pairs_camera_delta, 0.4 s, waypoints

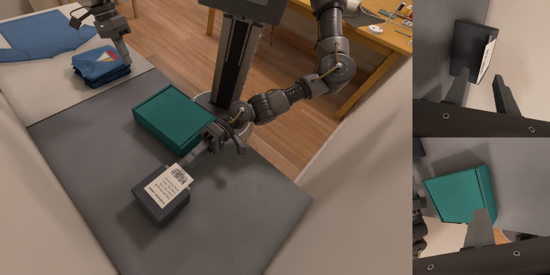R -250 -244 654, 23 76 61, -73 -28 62, 0. L -45 70 604, -71 67 -23, -8 -40 -91, 38. Base. Camera 625, 10 -56 -82

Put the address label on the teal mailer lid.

R: position x=+0 y=+0 z=+0 rotation rx=+0.0 ry=+0.0 rz=-0.1 | L: position x=-18 y=+19 z=-8 rotation rx=-1.2 ry=-0.7 rz=+0.3 grip=-5 | base forward=+0 left=+0 turn_left=+0.0
